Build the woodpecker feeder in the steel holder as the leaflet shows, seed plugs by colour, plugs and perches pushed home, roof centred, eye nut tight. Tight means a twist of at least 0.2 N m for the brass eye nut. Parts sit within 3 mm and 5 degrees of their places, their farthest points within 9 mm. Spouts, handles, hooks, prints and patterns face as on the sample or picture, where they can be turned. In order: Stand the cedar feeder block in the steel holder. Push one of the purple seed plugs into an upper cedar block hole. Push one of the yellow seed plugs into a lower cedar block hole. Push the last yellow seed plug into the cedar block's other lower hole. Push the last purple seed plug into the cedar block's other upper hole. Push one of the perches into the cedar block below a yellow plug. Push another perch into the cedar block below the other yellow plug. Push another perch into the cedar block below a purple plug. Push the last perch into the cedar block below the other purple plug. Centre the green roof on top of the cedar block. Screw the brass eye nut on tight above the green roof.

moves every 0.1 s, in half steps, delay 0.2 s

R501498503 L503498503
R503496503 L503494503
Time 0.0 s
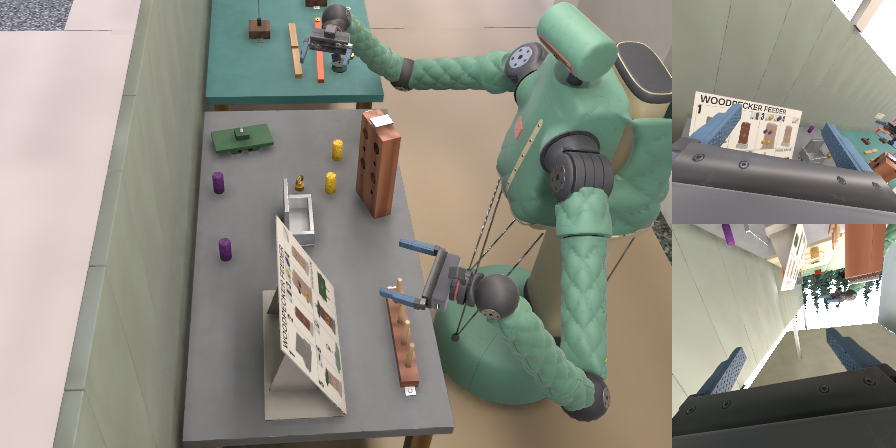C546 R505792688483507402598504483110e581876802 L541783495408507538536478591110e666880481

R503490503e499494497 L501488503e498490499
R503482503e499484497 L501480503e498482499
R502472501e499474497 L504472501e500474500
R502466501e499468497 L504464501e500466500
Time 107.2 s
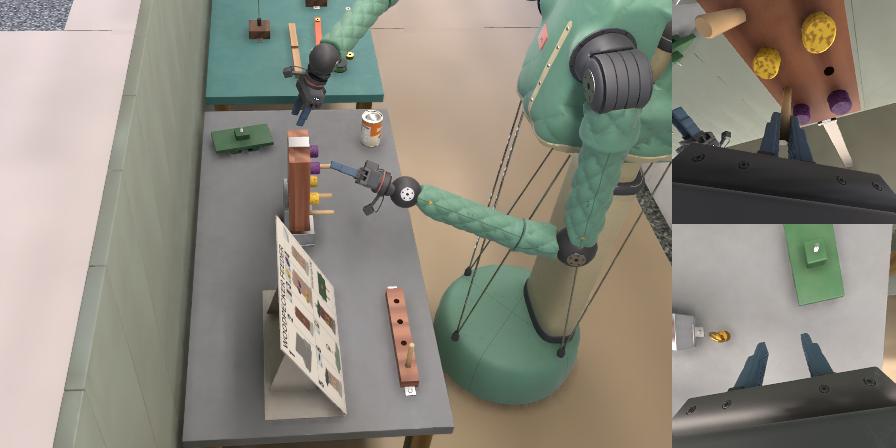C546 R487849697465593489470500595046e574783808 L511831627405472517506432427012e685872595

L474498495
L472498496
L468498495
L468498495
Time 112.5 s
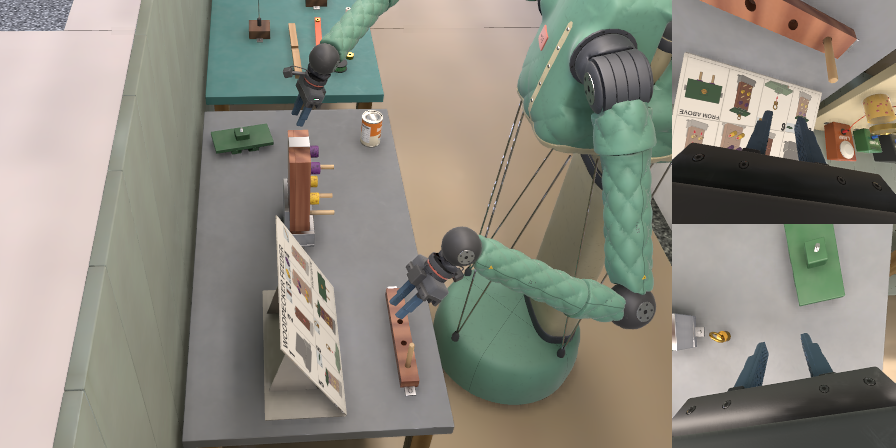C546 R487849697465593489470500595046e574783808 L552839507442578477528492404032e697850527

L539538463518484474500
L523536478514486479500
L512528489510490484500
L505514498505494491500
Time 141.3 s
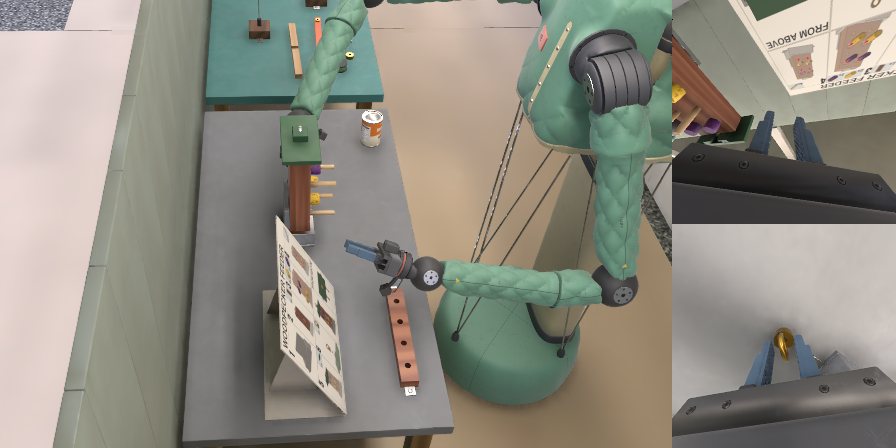C546 R490876656500600500581500441029e540771760 L522833554406467511507450414028e699863554

R504500501500498500471
hold
hold
hold
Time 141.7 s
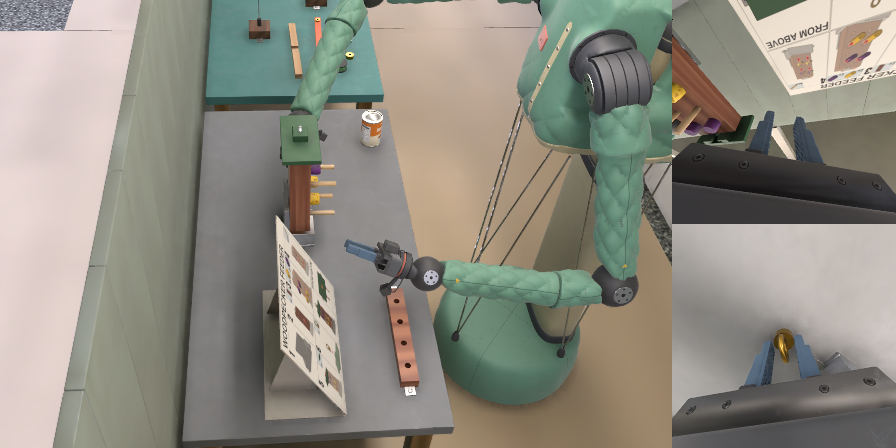C546 R490877656500600500581500442029e539770759 L522833554406467511507450414028e699863554

hold
hold
R501470503
R501440503
R501414509500502500500
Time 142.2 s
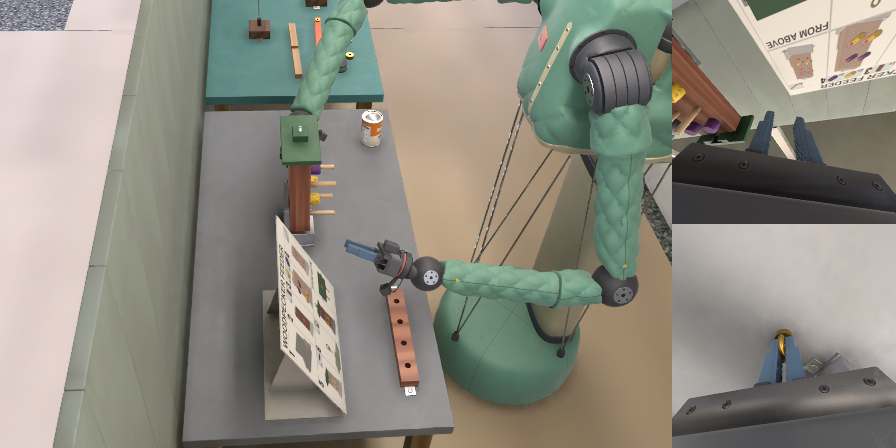C546 R490877656500600500582500442006e539770759 L522833554406467511507450414028e699863554

R502398513e499446527
R500392517500502500500e500440530
R499394521500502500500e502442530
R500396523500502500500e504450529
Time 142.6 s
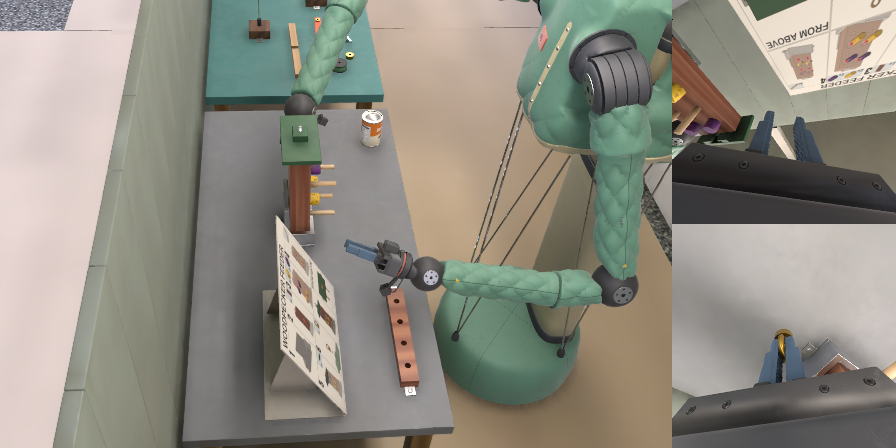C546 R490861657500600500581500441006e539762765 L522833554406467511507450414028e699862554

R499396521500502500500e505450527
R499394515500504500500e503448520
R501392509e503452516
R500390500501504498500e500448506
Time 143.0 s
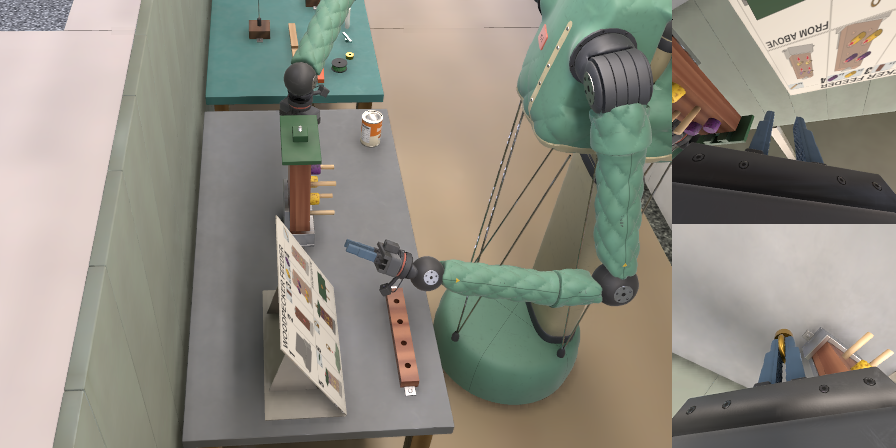C546 R490838661499600500580500440006e540749772 L522833554406467511507450414028e699862554

R501398490501504498500e496452494
R503398473500504500500e493454485
R504400459500504500500e487456470
R504412446500504500500e483462458
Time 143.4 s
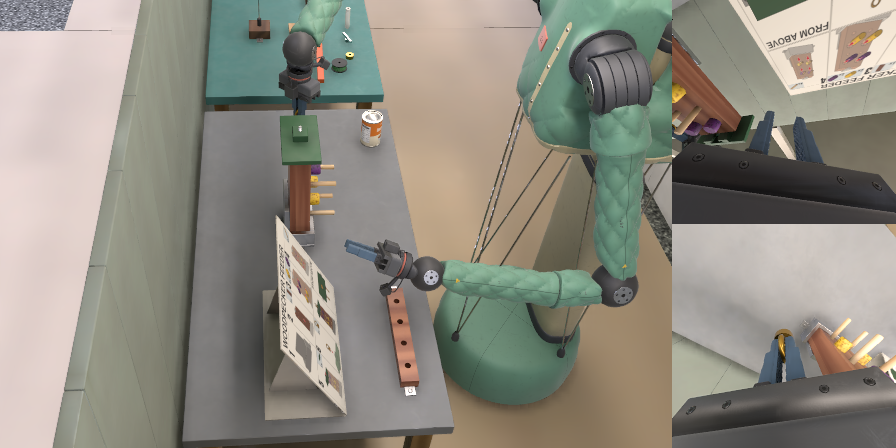C546 R490816662500600500578500438006e541738774 L522833554406467511507450414028e699863554

R502416435500504500500e480464444
R503424425500504500500e476466430
R506436417e476472424
R506442413500504500500e478474420
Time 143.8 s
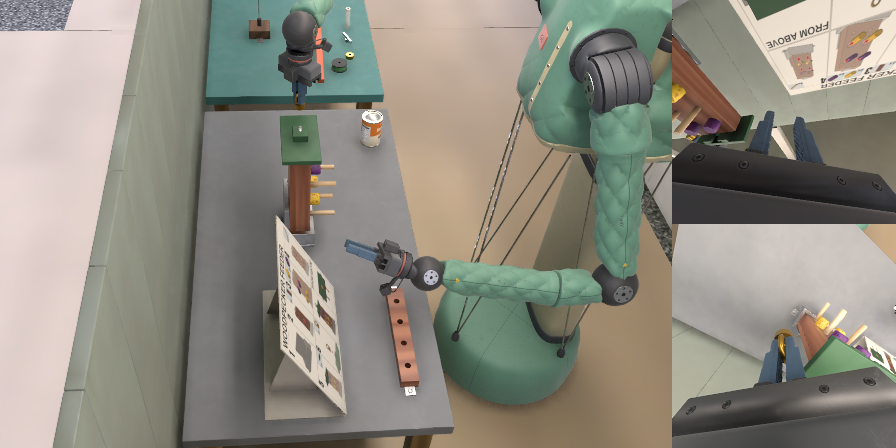C546 R490796650500600500576500436006e537729766 L522833554406467511507450414028e699862554

R505450408e478478412
R504464406499504502500e481484410
R504476410499504502500e484492414
R505496432500504500500e488504432
